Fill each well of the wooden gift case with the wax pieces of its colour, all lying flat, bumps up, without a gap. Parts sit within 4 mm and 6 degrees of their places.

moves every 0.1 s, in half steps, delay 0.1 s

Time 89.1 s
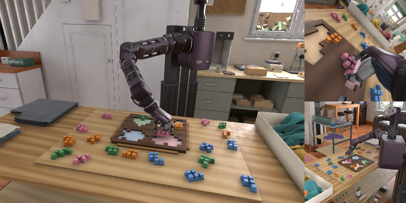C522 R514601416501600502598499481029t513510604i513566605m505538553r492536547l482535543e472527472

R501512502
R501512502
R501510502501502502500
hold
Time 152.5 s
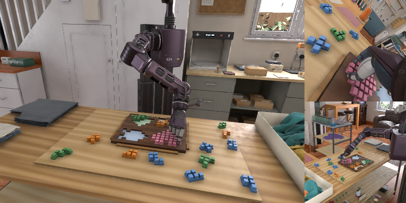C522 R530602406498600501480500402027t512512605i512565606m506538554r491536547l482535543e479525448

R483464494507482501500i501509499m500500505r500499503l500499503
R459472484515464505500r500500502e450466509
R430476472523438510500m500499503l501500501e438462512
R413474462526420516500r500500502
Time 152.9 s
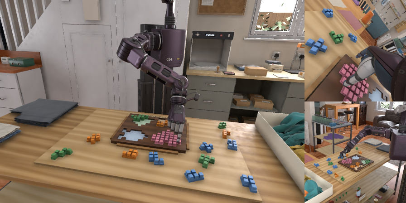C522 R527596405497600505491504400053t512495605i513583605m506537560r492535552l481533547e473520449

R404478461518410519500l500500501
R406476460507410517500r500500502l500500501
R409490466497412514500l500500501
R417500471490420506500l500500501
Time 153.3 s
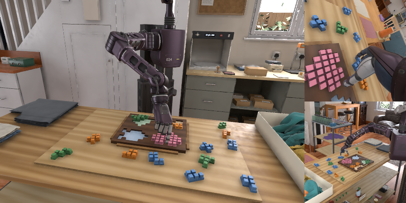C522 R508592397481598511544519412053t512495605i513584605m506536562r492535554l482533548e461515453

R420510474484424502500r500499501l500500501
R423516475481428497500
R428522477479434491500l501500501
R433526478480438489500e477572524
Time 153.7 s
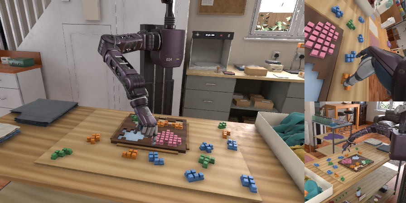C522 R493593391478597492581514443053t512495605i513584605m506536562r492534555l482533549e451520458

R443528482484448487500
R457528489488460487500
R481518495493476492500
R496510500
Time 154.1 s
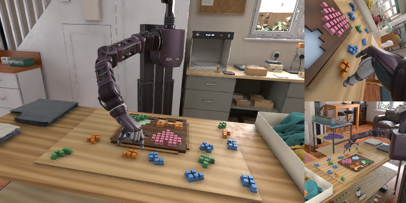C522 R481599386492597477596501473053t512495605i513584605m506536562r492534555l482533550e450532461

hold
hold
hold
hold
hold
